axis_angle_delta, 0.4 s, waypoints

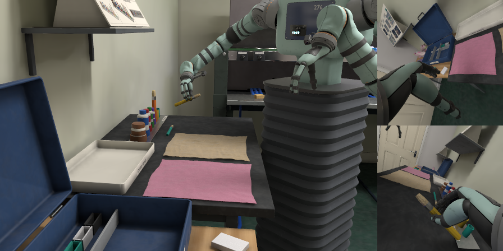R 185 -519 98, 13 51 -85, 89 32 32, 9, tips 13 28 104, 18 49 105, 4 49 105. L 382 202 258, 0 0 -100, -100 0 0, 81, tips 13 10 103, 18 -89 104, 3 -90 105. Base. Camera 1230 736 413, -62 -74 -26, -77 64 0

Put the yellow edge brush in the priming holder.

right position: 3.4 -1.8 2.9; rotation: 0.80 -0.03 -0.60 28.4; gripper: 0.0; thumb: 0.1 1.3 -0.5; index: -0.1 -0.8 -0.3; middle: 0.0 -0.6 -0.2
left position: 0.0 0.0 0.0; rotation: -0.97 -0.21 0.09 0.1
base: 0.0 0.0 0.0
